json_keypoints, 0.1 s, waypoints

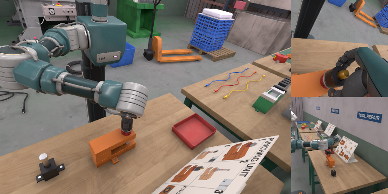R 500 -88 154, 0 -1 -100, -78 62 -1, 50, tips 16 15 124, 23 79 125, 6 79 125, -10 40 64, -21 39 58. Base. Camera 832 -311 593, -60 52 -61, 57 81 14
{"arm": {"points": [499.5, -87.2, 274.3, 526.7, -109.9, 154.6, 472.3, -66.7, 154.1], "thumb": [15.5, 14.6, 124.3], "index": [23.4, 78.8, 125.1], "middle": [6.1, 79.4, 124.8], "ring": [-10.0, 39.8, 63.6], "little": [-21.4, 38.8, 58.3]}, "base": [0.0, 0.0, 0.000]}

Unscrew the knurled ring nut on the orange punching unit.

{"arm": {"points": [499.1, -87.3, 275.4, 513.5, -120.5, 155.8, 485.6, -56.3, 155.1], "thumb": [15.3, 14.1, 124.3], "index": [23.3, 78.6, 125.1], "middle": [6.0, 79.2, 124.8], "ring": [-10.1, 39.8, 65.0], "little": [-21.1, 38.8, 58.4]}}
